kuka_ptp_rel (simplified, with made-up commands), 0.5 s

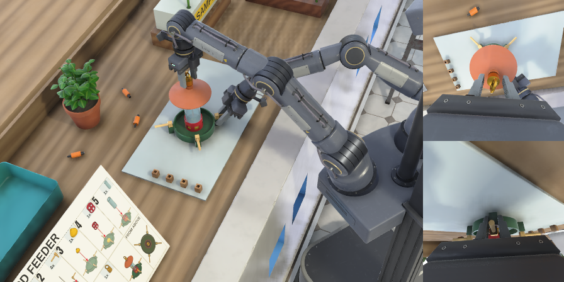R joints -47 79 12 45 -16 35 -14, 479 408 1018, 22 60 -77, -94 34 0, 19. L joints 15 34 -12 34 -11 104 172, 510 491 1231, 0 0 -100, 35 -94 0, 41. Torso joints 582. Base. Camera -742 1033 2536, 58 -28 -77, -50 -87 -6

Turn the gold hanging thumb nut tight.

R: GRIP(14.4)
L: PTP_REL {A1 0.05, A2 0.01, A3 -0.03, A4 -0.07, A5 0.10, A6 0.12, A7 0.58}
L: GRIP(18.1)
